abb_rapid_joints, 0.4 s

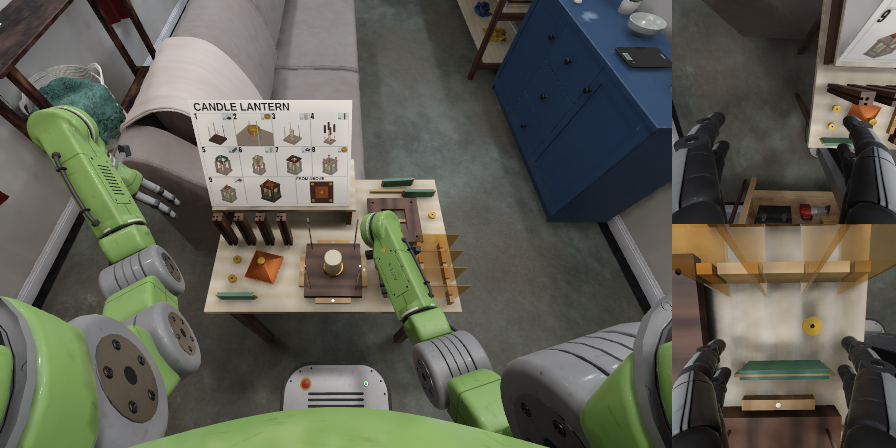R joints -15 -22 55 51 134 106 -18, 426 -159 837, 0 -23 -97, -100 -1 1, 126, tips 19 -73 147, 18 73 147, -18 73 147, -18 -74 147. L joints 33 25 24 68 109 160 166, 508 480 1046, 0 0 -100, 0 -100 0, 126, tips 18 74 147, 18 -74 147, -18 -74 147, -18 74 147. Torso joints 841. Base. Camera 100 1 1671, 50 0 -87, 0 -100 0
T_ROB_R: MoveAbsJ [-15.3,-22.4,55.1,51.4,133.7,106.4,-18.0], vmax, fine, tool0;
T_ROB_R: g_MoveTo 126.1;
T_ROB_R: Set_thumb [18.7,-73.2,146.9];
T_ROB_R: Set_index [18.4,72.6,146.6];
T_ROB_R: Set_middle [-18.4,73.3,146.7];
T_ROB_R: Set_ring [-18.4,-73.6,146.7];
T_ROB_L: MoveAbsJ [33.4,25.1,24.1,67.8,109.5,160.0,166.0], vmax, fine, tool0;
T_ROB_L: g_MoveTo 126.1;
T_ROB_L: Set_thumb [18.4,74.0,146.6];
T_ROB_L: Set_index [18.4,-74.1,146.5];
T_ROB_L: Set_middle [-18.4,-74.1,146.5];
T_ROB_L: Set_ring [-18.4,74.1,146.5];
Set_torso [840.9];
Set_base [0.0,0.0,0.0];

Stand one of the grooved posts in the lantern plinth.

T_ROB_R: MoveAbsJ [-15.3,-25.5,60.2,53.5,131.0,111.9,-21.6], vmax, fine, tool0;
T_ROB_R: Set_thumb [18.7,-73.1,146.9];
T_ROB_R: Set_index [18.4,72.6,146.5];
T_ROB_R: Set_middle [-18.4,72.7,146.5];
T_ROB_R: Set_ring [-18.4,-73.1,146.4];
T_ROB_L: MoveAbsJ [33.5,25.1,24.1,67.8,109.4,160.0,166.0], vmax, fine, tool0;
Set_base [0.1,0.1,0.0];
